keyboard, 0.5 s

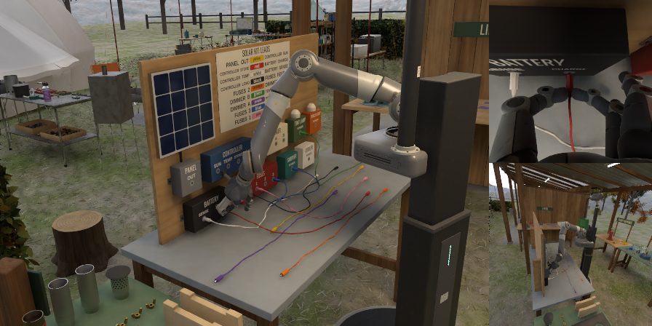R -101 796 1684, -39 85 34, 65 -1 76, 5, tips 0 -16 158, 30 95 176, 0 12 162, -30 94 176. Base. Camera 851, -1 33 94, 100 4 0

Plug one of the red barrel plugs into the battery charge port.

> w1 i7 j8 x5
